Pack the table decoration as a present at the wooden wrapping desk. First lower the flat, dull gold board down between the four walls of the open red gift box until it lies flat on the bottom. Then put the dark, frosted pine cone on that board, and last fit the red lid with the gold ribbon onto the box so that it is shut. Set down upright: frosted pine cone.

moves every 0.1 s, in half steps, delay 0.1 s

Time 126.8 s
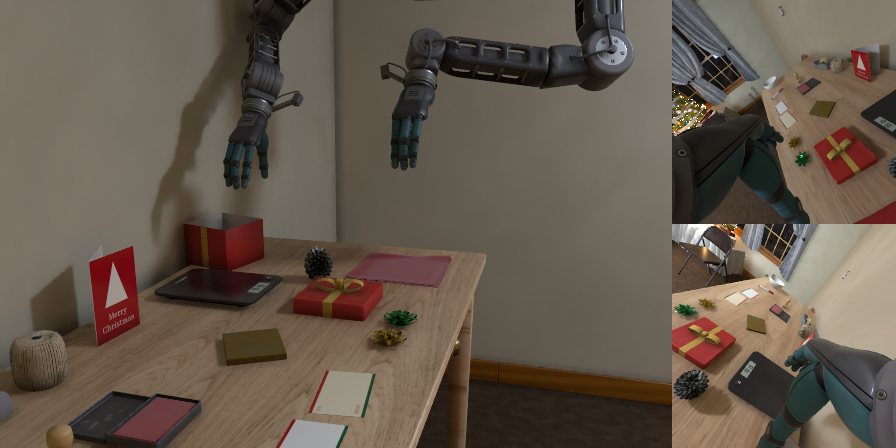C514 R460565599500600501469501405096t515488623i521606624m504606625r487607622e463474702 L538550566501600500531500595096t515512623i521394624m504394625r487393622e637506590

hold
Lm500502500
Li498500500m500519499r500511501
Li496500500m500544485r500542494
Li495500500m502556462r502564467
Lm502542456r503552448
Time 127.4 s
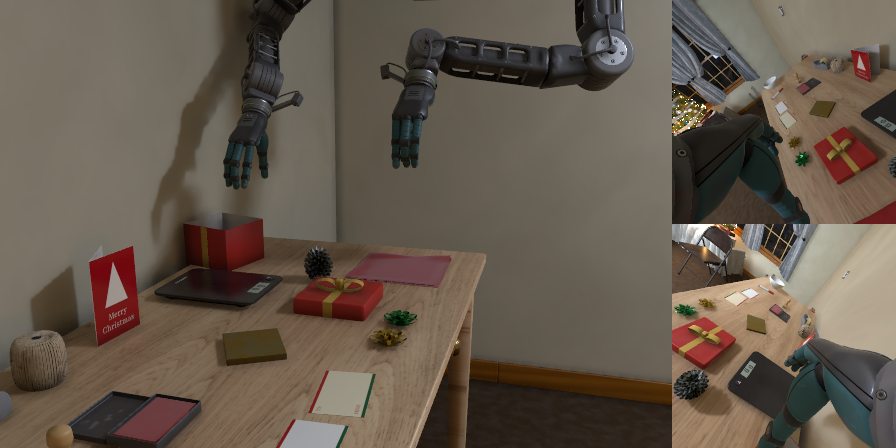C514 R460565599500600501469501405096t515488623i521606624m504606625r487607622e463474702 L538550565501600500531500595087t515512623i518395624m504426618r487421621e637506590

Li498500500m502519468r503525455
Lr501504475
Lm500502493
Lm500500495r500500496
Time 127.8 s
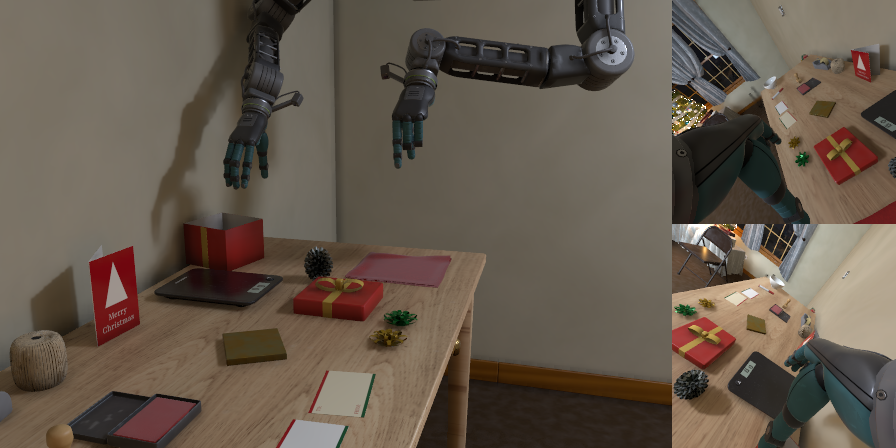C514 R460565599500600501469501405096t515488623i521606624m504606625r487607622e463474702 L538550565501600500531500595071t515512623i516395624m506456579r490460569e637506590

B500500498
B500501493
B500503486
B500505479
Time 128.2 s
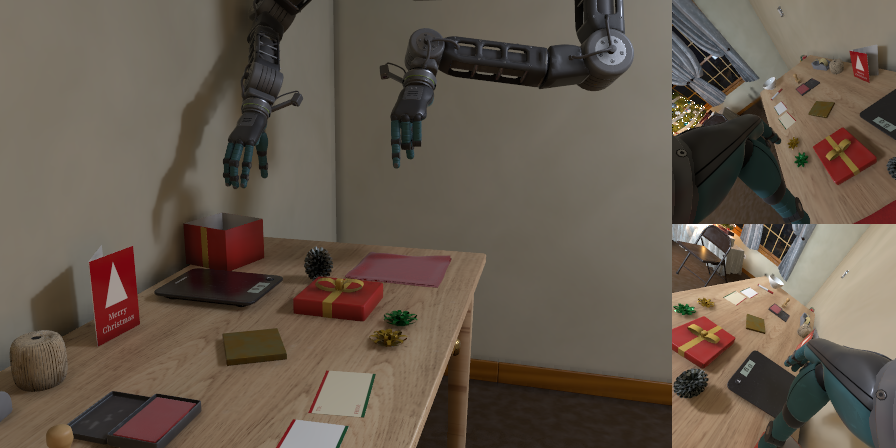C514 R460565601500600501468501405096t515488623i521606624m504606625r487607622e463474703 L537550566501600500532500595072t515512623i516395624m506456574r490460566e636506590

B500507471
B500509464
B499510457
B499512451
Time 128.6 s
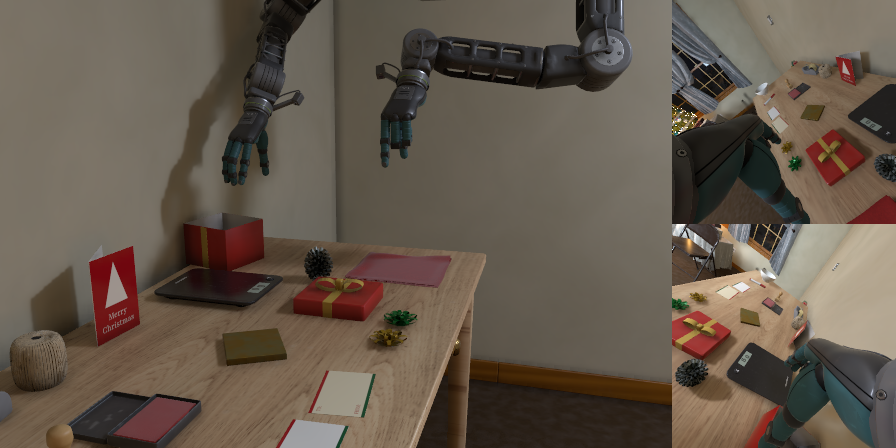C514 R459565610500600501460501408096t515488623i521606624m504606625r487607622e470474711 L532550569501600500540500592072t515512623i516395624m506456574r490460566e634506585

B499514444
B498516439
B496517433
B495519429
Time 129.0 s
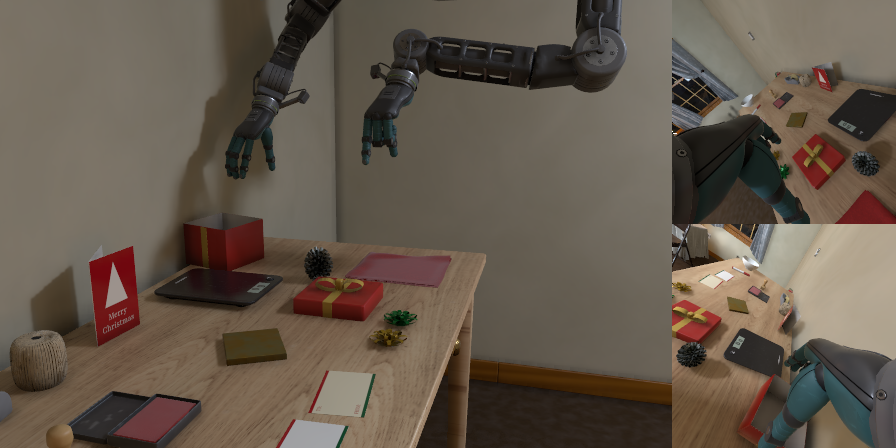C514 R459565629500600501446501416096t515488623i521606624m504606625r487607622e486474726 L526550576501600500554500584072t515512623i516395624m506456574r490460566e629506576

B494521424
B493522420
B491522417
B489523414
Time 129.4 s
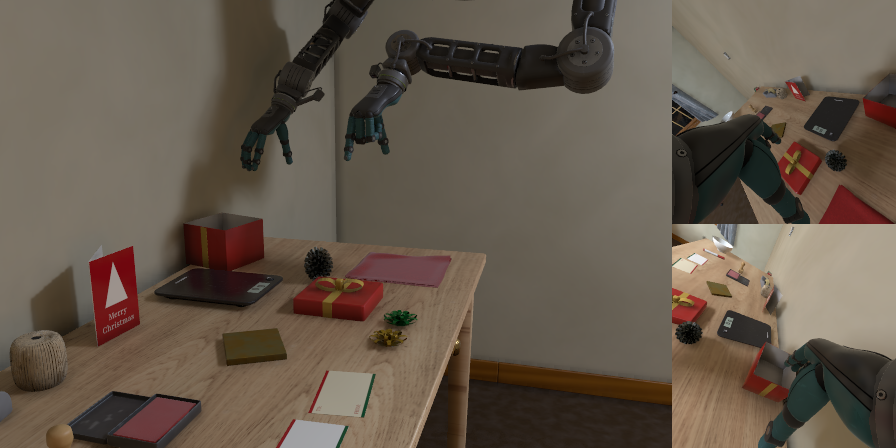C514 R466565655501600500429501429096t515488623i521606624m504606625r487607622e512474743 L520550589501600500571500570072t515512623i516395624m506456574r490460566e620506567

B487524412
B485524410
B484522409
B483521409
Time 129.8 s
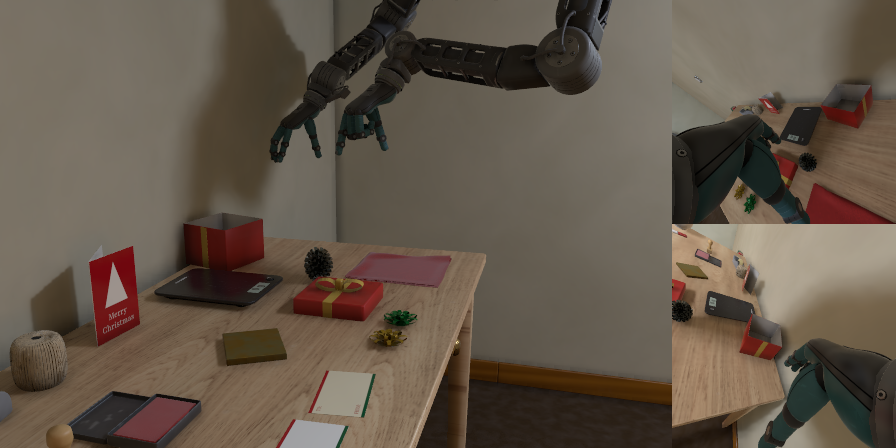C514 R483565683501600500414501449096t515488623i521606624m504606625r487607622e548474758 L519550607501600500586500551072t515512623i516395624m506456574r490460566e611506560

B481520409
B479519410
B479518411
B479516414
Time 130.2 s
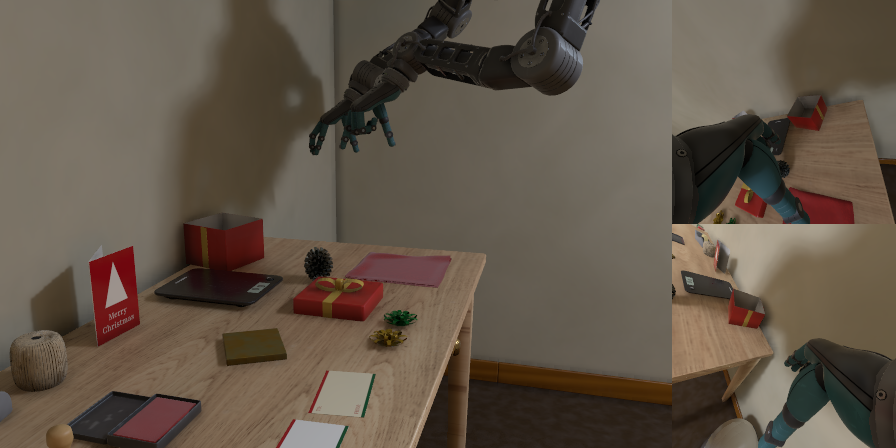C514 R508565711501600500404501473096t515488623i521606624m504606625r487607622e590474765 L523550627501600500596500527072t515512623i516395624m506456574r490460566e600506559

B479513416
B480511420
B481509423
B481507428
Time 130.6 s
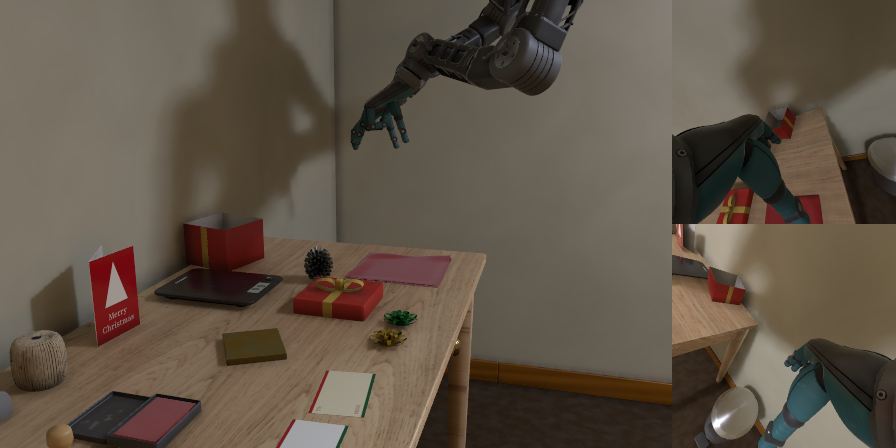C514 R537565731501600500400501496096t515488623i521606624m504606625r487607622e630474765 L532550647500600499600500504072t515512623i516395624m506456574r490460566e591506562

B483506432
B484505438
B486503443
B488502450
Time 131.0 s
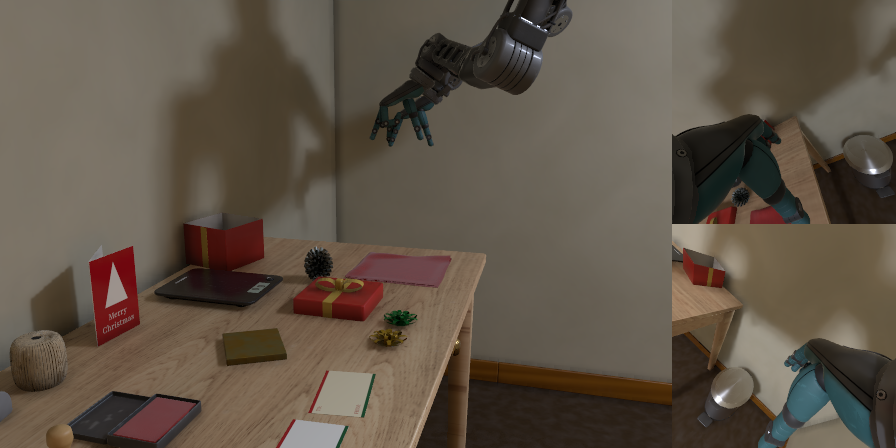C514 R563565744501600500401501514096t515488623i521606624m504606625r487607622e662474760 L543550662500600499599500485072t515512623i516395624m506456574r490460566e584506568

B490502456
B491501463
B493501469
B494501477
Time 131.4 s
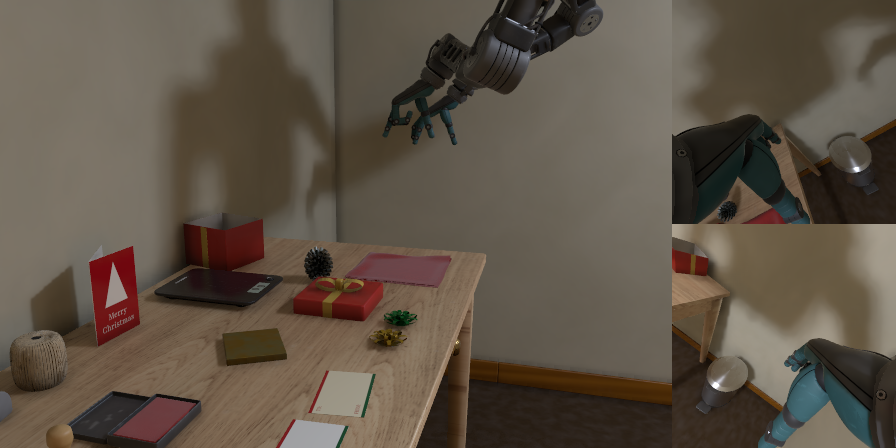C514 R581565751501600500403501526096t515488623i521606624m504606625r487607622e682474754 L551550672500600499596500474072t515512623i516395624m506456574r490460566e581506573

B496500484
B498499492
hold
hold
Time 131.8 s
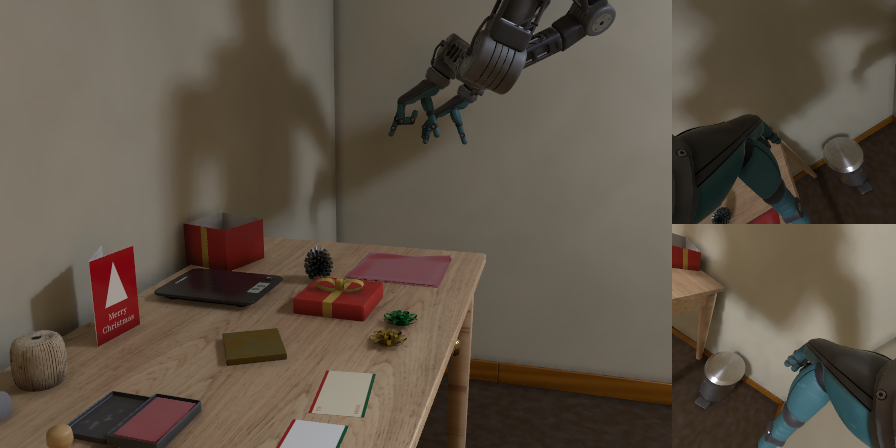C514 R587565753501600500405501530096t515488623i521606624m504606625r487607622e690474751 L554550675500600499595500470072t515512623i516395624m506456574r490460566e579506576

hold
hold
L491496485500498500500
L482492463500496500500
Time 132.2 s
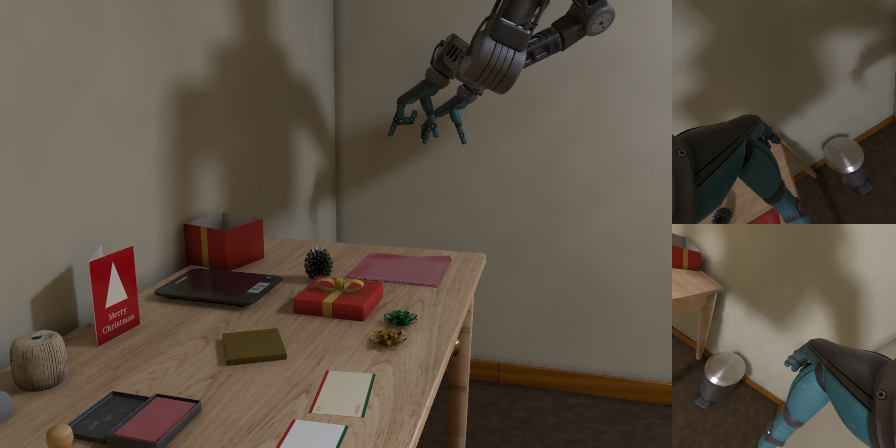C514 R586565753501600500405501530096t515488623i521606624m504606625r487607622e690474751 L554550675500600499595500470072t515512623i516395624m506456574r490460566e579506576

L468486434500494500500
L457482410500492500500
L446476393500492500500e484476403
L441474383500490500500e482466397
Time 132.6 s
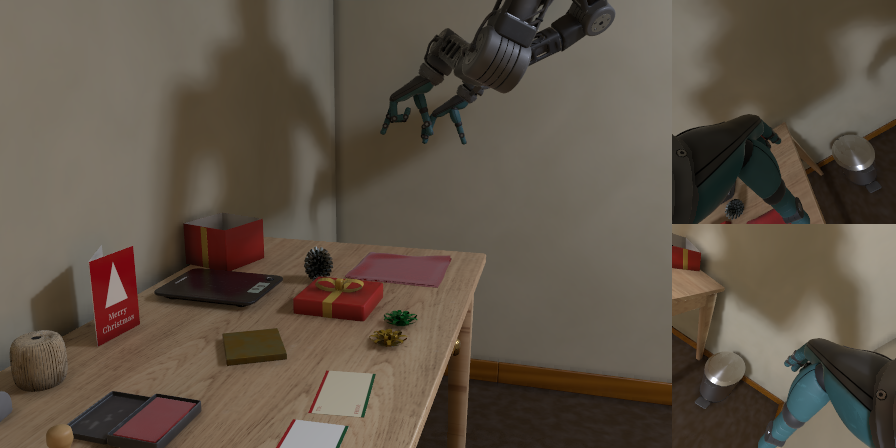C514 R586565753501600500405501530096t515488623i521606624m504606625r487607622e690474751 L547547660500600500597500475072t515512623i516395624m506456574r490460566e579505565

L439472381500490500500e486460395
L441474379500488500500e494454396
L441474381500490500500e496448400
L441474381498490500500e498440402
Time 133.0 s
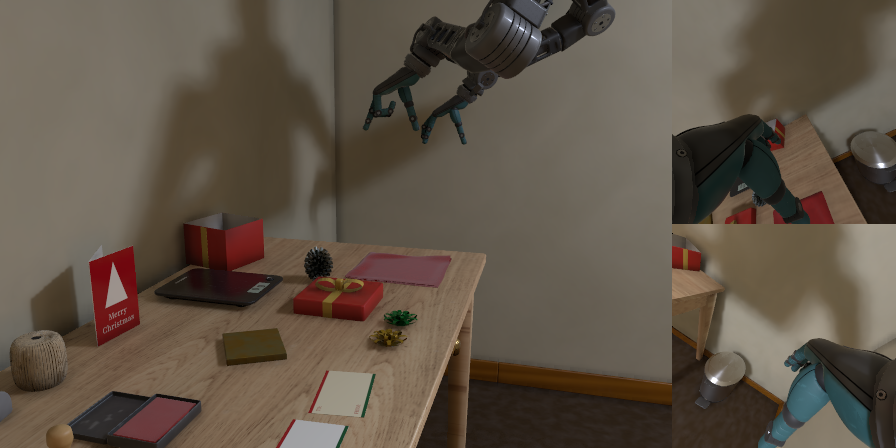C514 R586565753501600500405501530096t515488623i521606624m504606625r487607622e690474751 L535542636500600500598500481072t515512623i516395624m506456574r490460566e576497544

L441474379498490500500e500432406
L441472379500488500500e505422410
L439472379500488500500e505416414
L441474381500488500500e505408422
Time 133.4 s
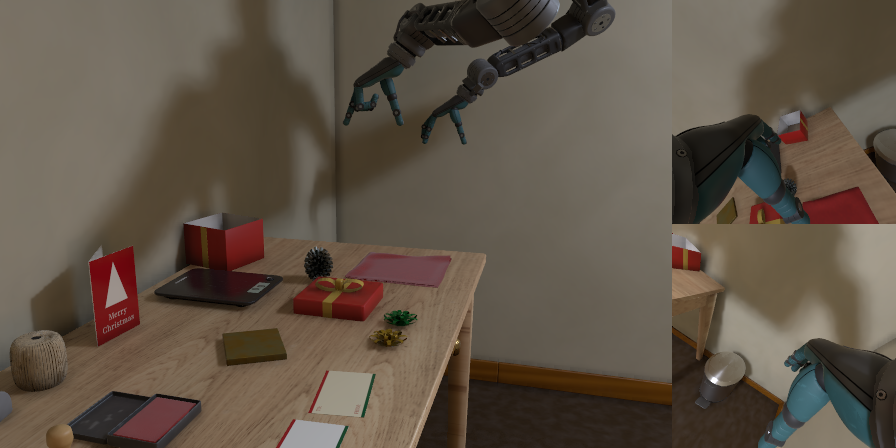C514 R586565753501600500405501530096t515488623i521606624m504606625r487607622e690474751 L523536612500600500599500489072t515512623i516395624m506456574r490460566e576484524

L441474381500490500500
L441472379500490500500
L439472379500488500500
L439472379500488500500
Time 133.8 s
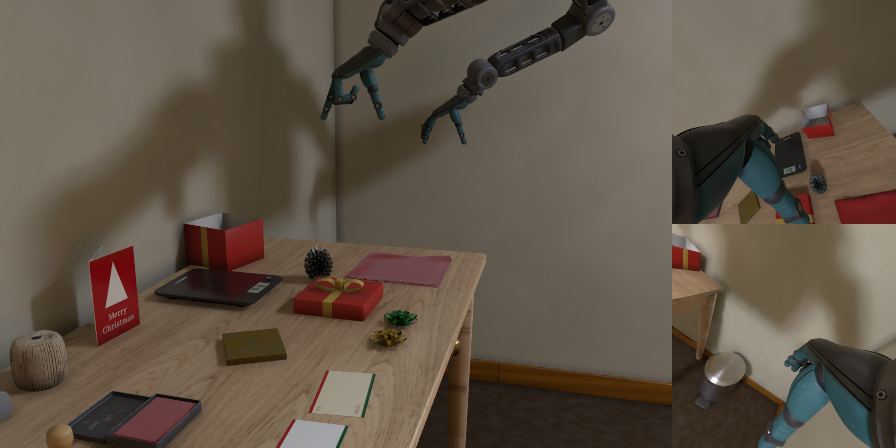C514 R586565753501600500405501530096t515488623i521606624m504606625r487607622e690474751 L511531588500600500600500496072t515512623i516395624m506456574r490460566e578464509

L439474379500488500500
L441472379500490500500
L441472381500490500500
L441472381500490500500
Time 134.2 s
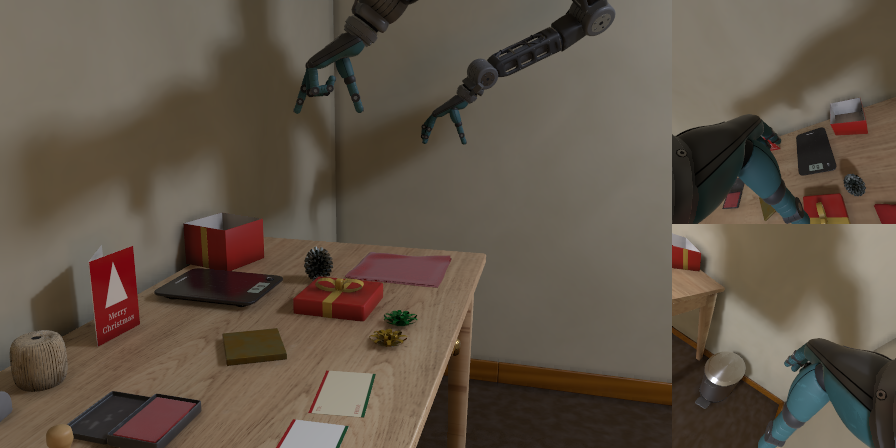C514 R586565753501600500405501530096t515488623i521606624m504606625r487607622e690474751 L499525563500600500600500503072t515512623i516395624m506456574r490460566e580444502

L441474381500488500500
L441472379500488500500
L441472379500490500500
L439472379500490502500
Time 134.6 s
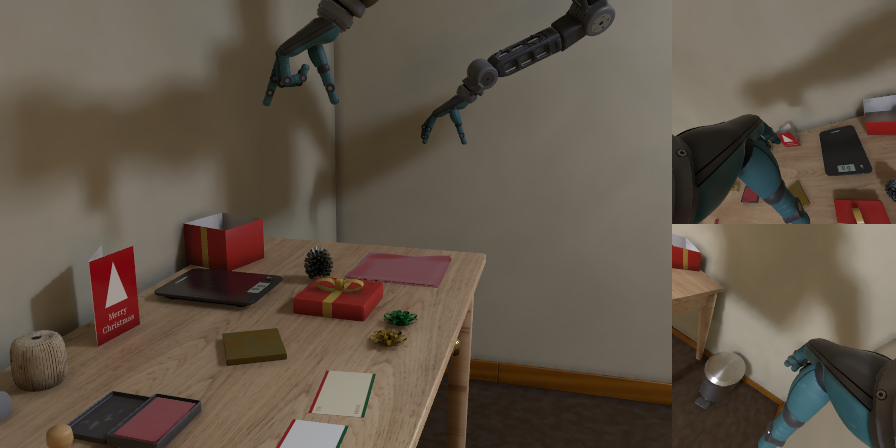C514 R586565753501600500405501530096t515488623i521606624m504606625r487607622e690474751 L488520539501600500599499511072t515512623i516395624m506456574r490460566e582431500

L441474381500490502500
L441474383498488500500
L445474389498490500500
L450478401500490500500
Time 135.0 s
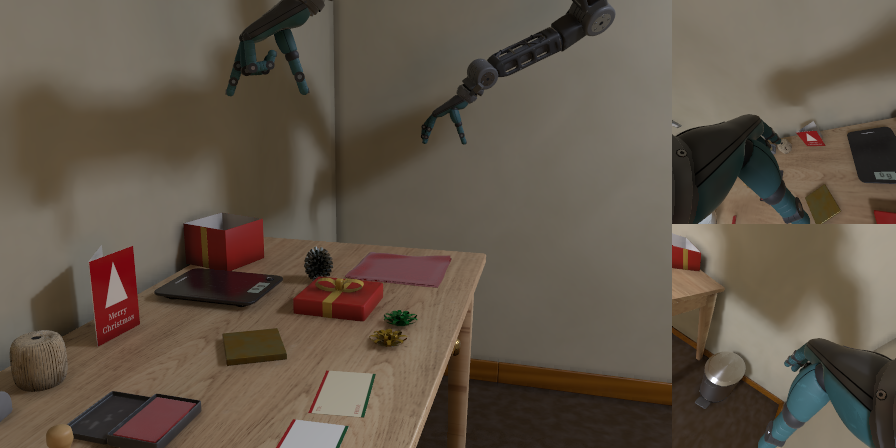C514 R586565753501600500405501530096t515488623i521606624m504606625r487607622e690474751 L476514515500600500598500519072t515512623i516395624m506456574r490460566e582430500

L463482424
L475490449498496500500
L488494475
L495500490
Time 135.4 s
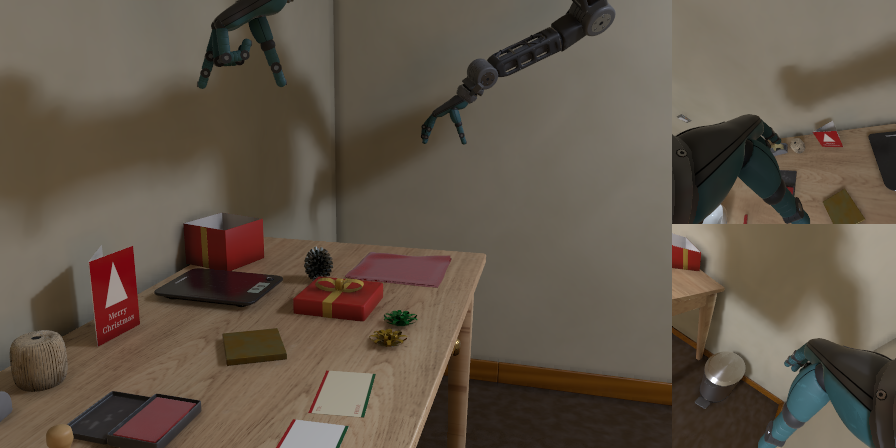C514 R586565753501600500405501530096t515488623i521606624m504606625r487607622e690474751 L469511501500600500597500522072t515512623i516395624m506456574r490460566e580437501

hold
hold
hold
R500502500
R500506500e500506500 L500506500e500504500
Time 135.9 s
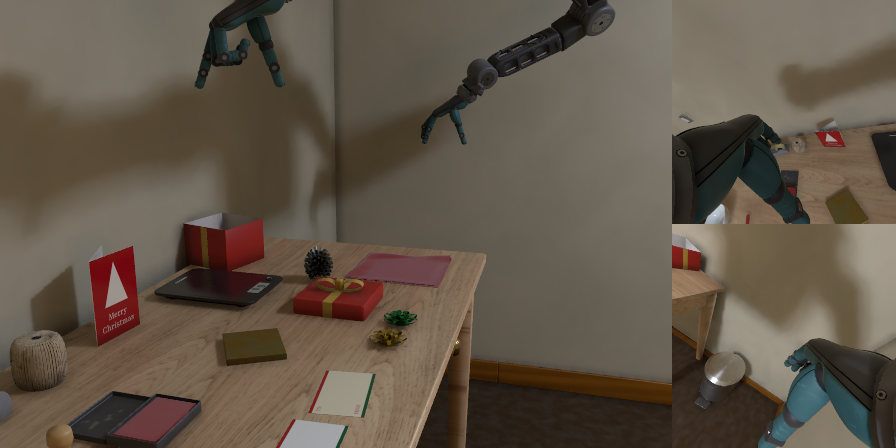C514 R586565753501600500405501530096t515488623i521606624m504606625r487607622e690474751 L469511501500600500597500522072t515512623i516395624m506456574r490460566e580438501

R500514500e500514500 L500514500e500514500
R500522500e500524500 L500524500e500522500
R500530500e500530500 L500530500e500530500
R500536500e500536500 L500536500e500536500
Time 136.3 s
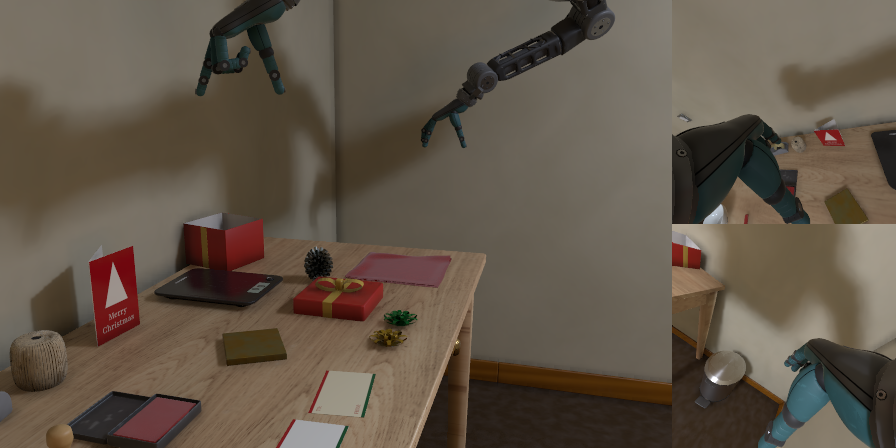C514 R586568753501600500405501530096t515488623i521606624m504606625r487607622e690477751 L469514501500600500597500522072t515512623i516395624m506456574r490460566e580440502

R500544500e500542500 L500544500e500542500
R500550500e500548498 L500552500e500548500
R500554500e498552496 L500554500e500552500
R500550500e500548498 L502552500e500550500
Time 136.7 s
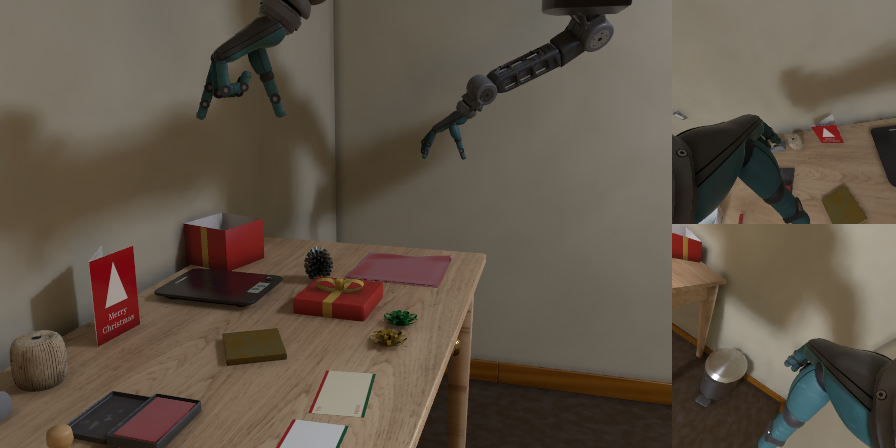C514 R586578753501600500405501530096t515488623i521606624m504606625r487607622e689485751 L469524501500600500597500522072t515512623i516395624m506456574r490460566e580449502

R500546500e500546500 L500544500e500544500
R500546500e500546500 L500544500e500544500
R500546500e500546500 L498544500e500546500
R500546500e500546500 L500548500e500548500
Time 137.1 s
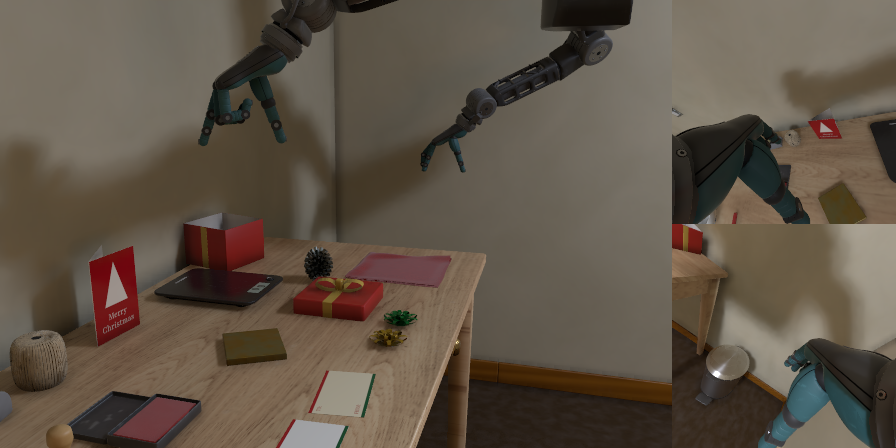C514 R586588753501600500405501530096t515488623i521606624m504606625r487607622e689495750 L469533500500600500597500522072t515512623i516395624m506456574r490460566e580458502

R500546500e500546500 L500546500e500546500
R500544500e500544500 L500542500e500544500
R500544500e500544500 L500544500e500544500
R500542500e500544500 L500544500e500542500
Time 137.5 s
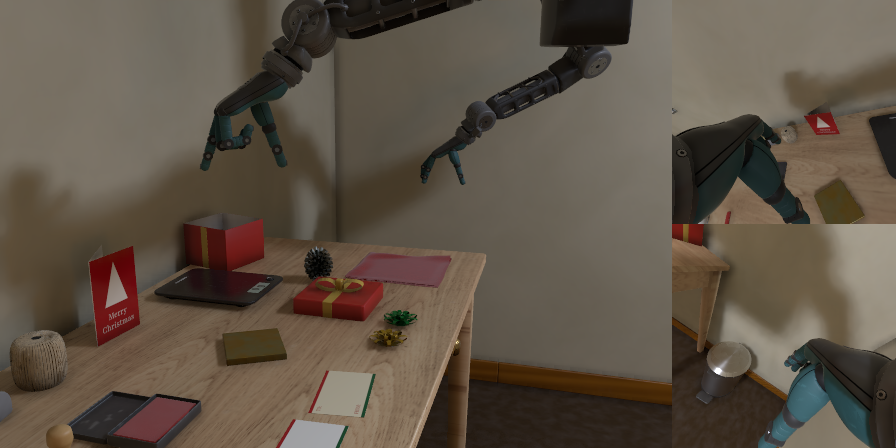C514 R587597753501600500405501530096t515488623i521606624m504606625r487607622e689504750 L469542501500600500597500522072t515512623i516395624m506456574r490460566e580468502

R500542500e500544500 L500544500e500544500
R500546500e500544500 L500544500e500544500
R500546500e500544500 L500546500e500544500
R500544500e500544500 L500544500e500544500
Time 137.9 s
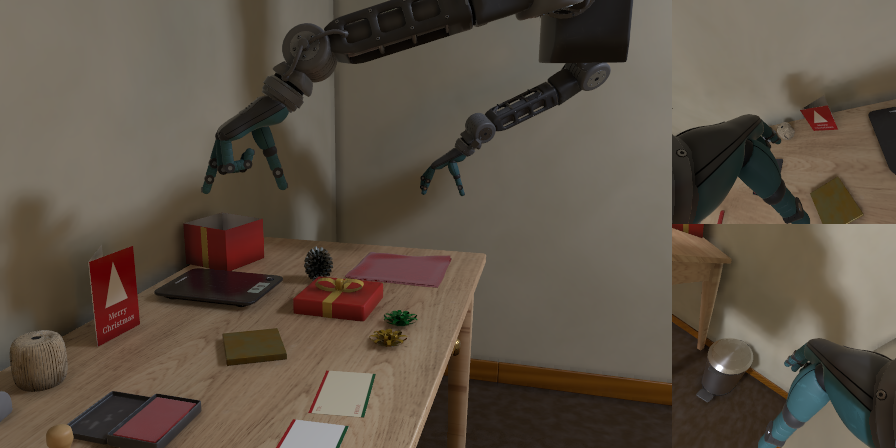C514 R586606753501600500405501530096t515488623i521606624m504606625r487607622e689513750 L469552501500600500597500522072t515512623i516395624m506456574r490460566e580477502

R500540500e502542500 L500540500e500542500
R500542500e500542500 L502542500e500542500
R500542500e500542500 L500542500e500542500
R500542500e500542500 L500542500e500542500
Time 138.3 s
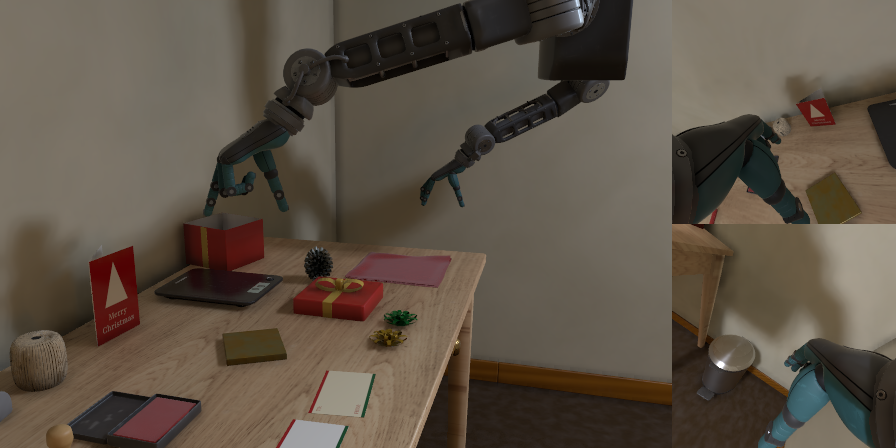C514 R587614753501600500405501530096t515488623i521606624m504606625r487607622e689522750 L469560501500600500597500522072t515512623i516395624m506456574r490460566e580485502

R500542500e500542500 L500542500e500542500
R500540500e500542500 L500540500e500542500
R500544500e500544500 L500544500e500544500
R500546500e500546500 L500546500e500546500
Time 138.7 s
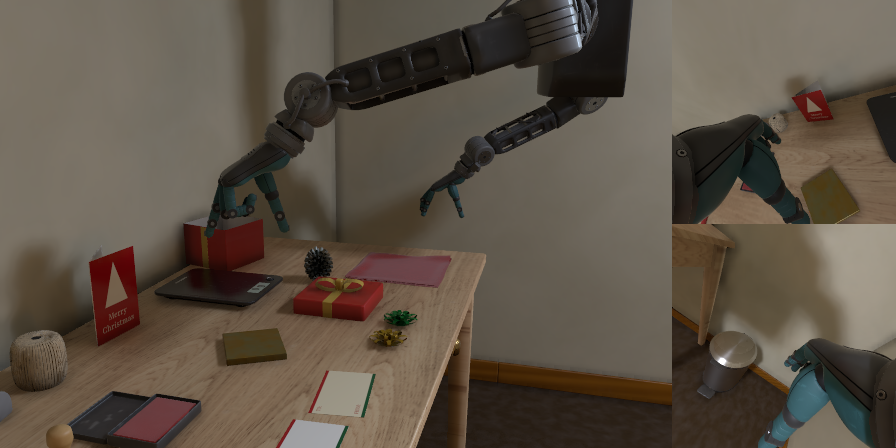C514 R586623753501600500405501530096t515488623i521606624m504606625r487607622e689530750 L469568501500600500597500522072t515512623i516395624m506456574r490460566e580494502

R500546500e500546500 L500546500e500546500
R500544500e500544500 L500544500e500544500
R500544500e500544500 L500544500e500542500
R500542500e500544500 L500544500e500544500
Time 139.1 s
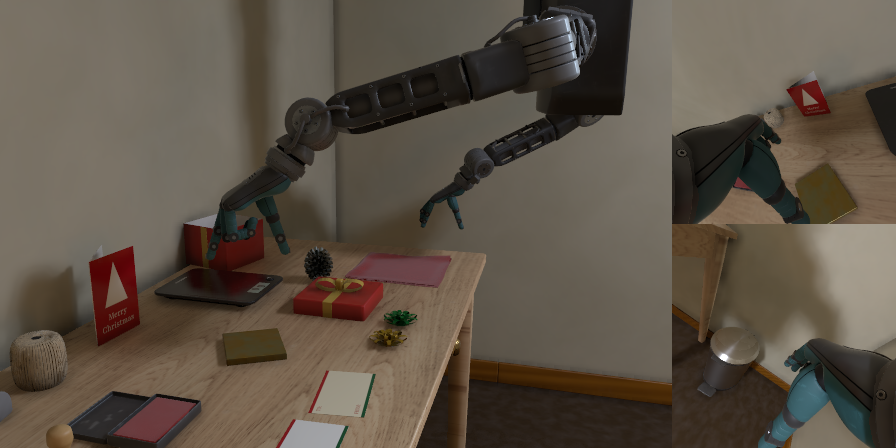C514 R587632753501600500405501530096t515488623i521606624m504606625r487607622e689540750 L469578501500600500597500522072t515512623i516395624m506456574r490460566e580503502

R500542500e500544500 L500544500e500544500
R500544500e500542500 L500542500e500544500
R500544500e500542500 L500542500e500542500
R500542500e500542500 L500542500e500542500
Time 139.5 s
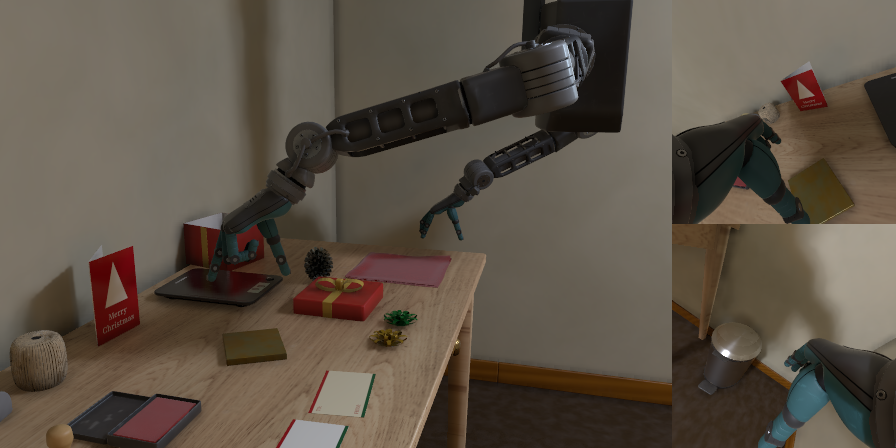C514 R587641753501600500405501530096t515488623i521606624m504606625r487607622e689548750 L469586501500600500597500522072t515512623i516395624m506456574r490460566e580512502

R500540500e500542500 L498540500e500542500
R500540500e500542500 L500540500e500542500
R500538500e500540502 L500538500e500538500
R500532500e502536506 L500532500e502534498
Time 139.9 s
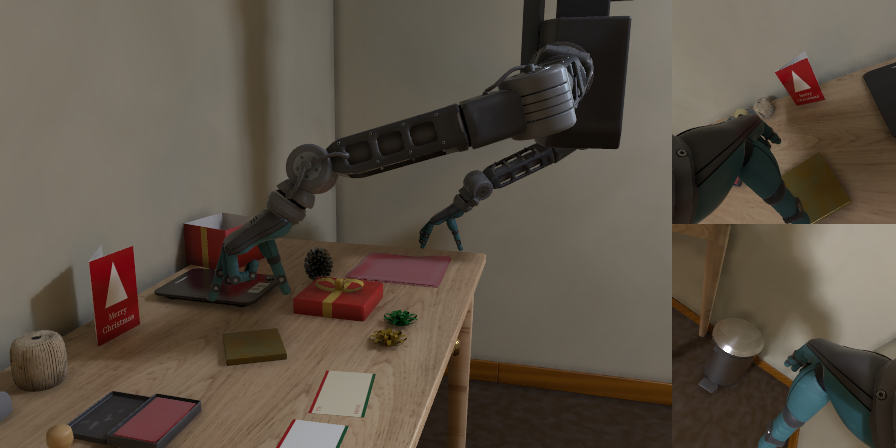C514 R586649753501600500405501530096t515488623i521606624m504606625r487607622e689557750 L469595501500600500597500522072t515512623i516395624m506456574r490460566e580520502

R500522500e502526504 L500522500e502526498
R500514500e500516502 L500516500
hold
L500504500
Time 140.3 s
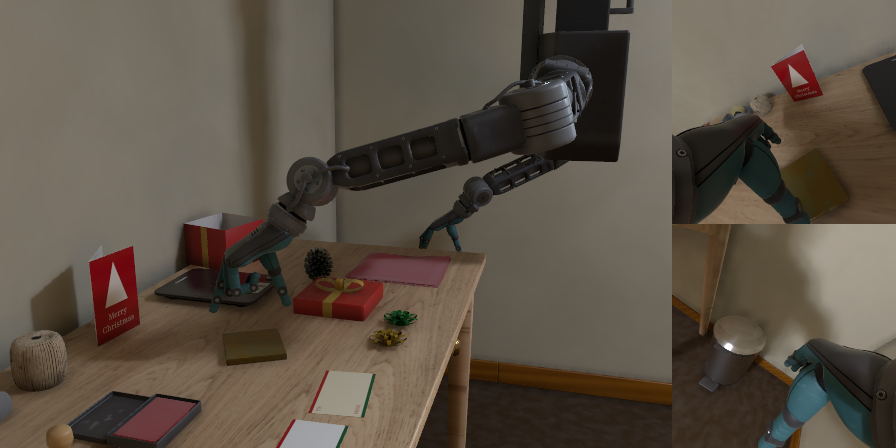C514 R587653753501600500405501530096t515488623i521606624m504606625r487607622e690562751 L469599501500600500597500522072t515512623i516395624m506456574r490460566e580526501

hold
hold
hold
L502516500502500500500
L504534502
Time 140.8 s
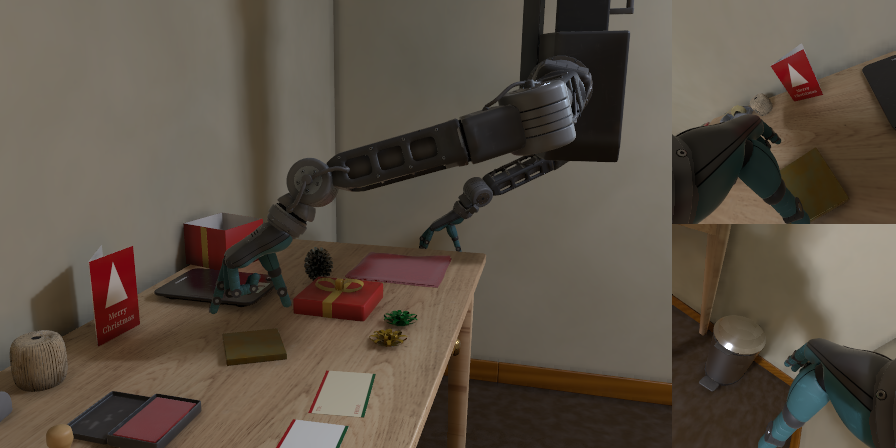C514 R587653753501600500405501530096t515488623i521606624m504606625r487607622e690563751 L469599501500600500597500522072t515512623i516395624m506456574r490460566e580526501

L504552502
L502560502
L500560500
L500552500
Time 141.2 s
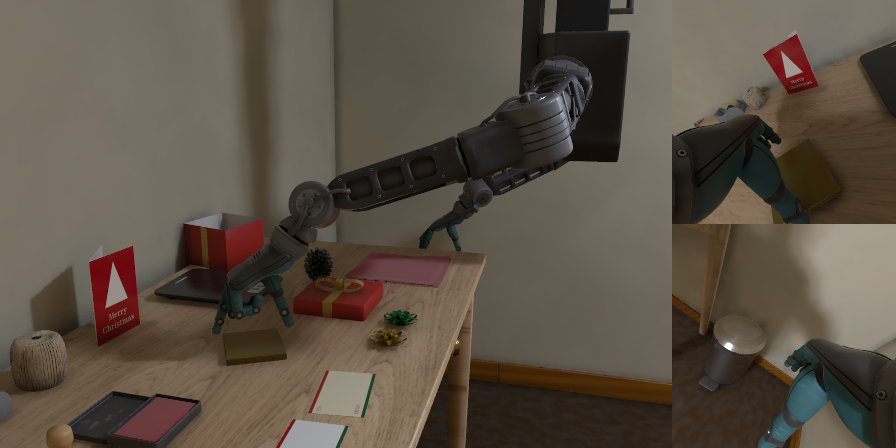C514 R587653753501600500405501530096t515488623i521606624m504606625r487607622e690563751 L470609501500600501597500522072t515512623i516395624m506456574r490460566e579531502

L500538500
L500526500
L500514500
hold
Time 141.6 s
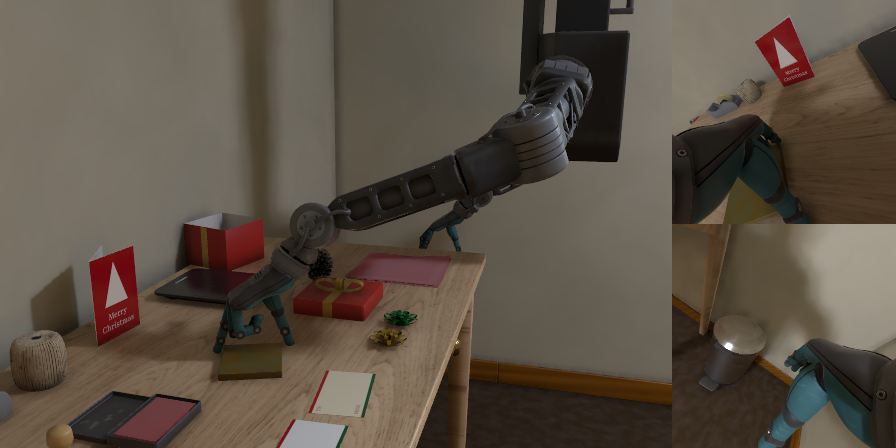C514 R587653753501600500405501530096t515488623i521606624m504606625r487607622e690563751 L470616501500600501597500522072t515513623i516394624m506456574r490460566e578537504

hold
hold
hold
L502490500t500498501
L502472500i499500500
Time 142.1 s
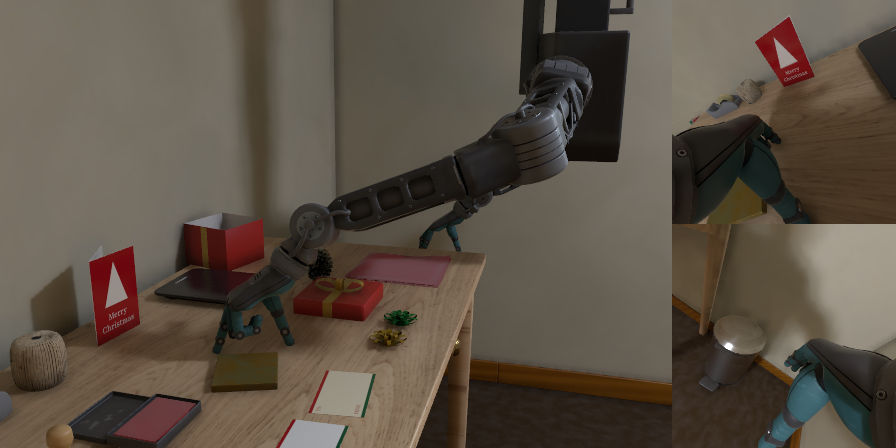C514 R586653753501600500405501530096t515488623i521606624m504606625r487607622e690563751 L469616501500600500597500522073t515513623i515394624m506456574r490460566e578537504

L500450498
L500436492500502500500t500501500
L501438476500506500500t500501500
L501450458500512500500i501500500
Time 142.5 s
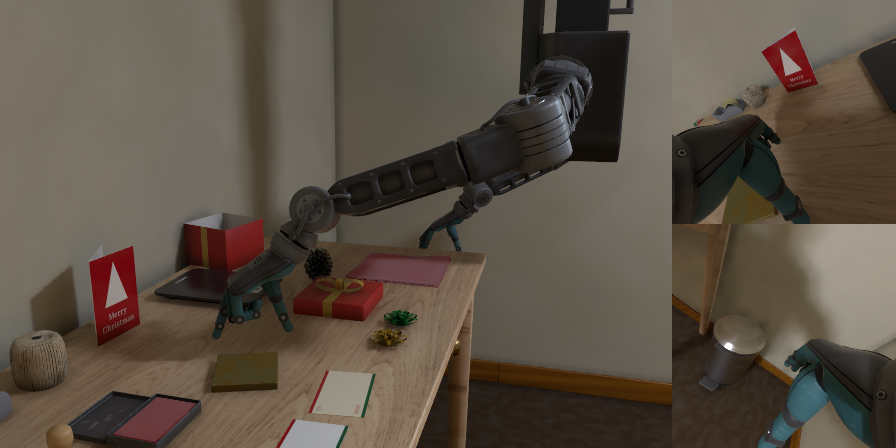C514 R586653753501600500405501530096t515488623i521606624m504606625r487607622e690563751 L470608500500600500598500522071t515511623i515394624m506456574r490460566e579531502

L503470442500516500500
L502486436500518500500
L503496444500516500500
L501498458500512502500
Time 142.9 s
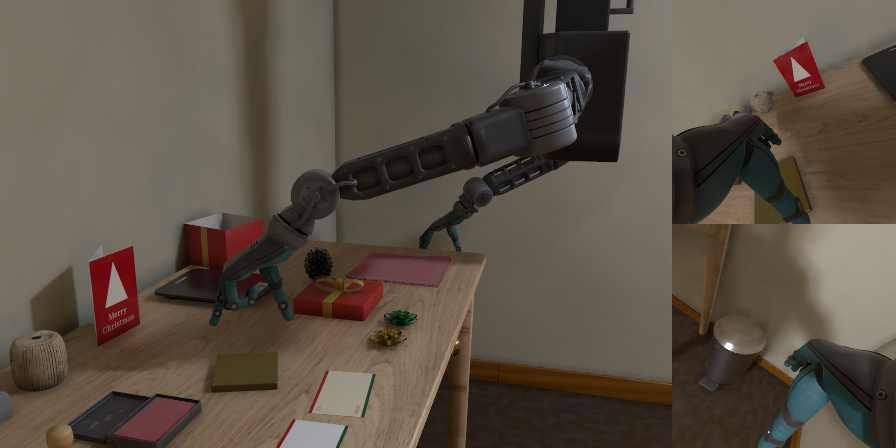C514 R586653753501600500405501530096t515488623i521606624m504606625r487607622e690563751 L470601490500600500599500512071t515512623i516397625m506456574r490460566e580527502

L501500476
L501500490500502500500
hold
L500500502
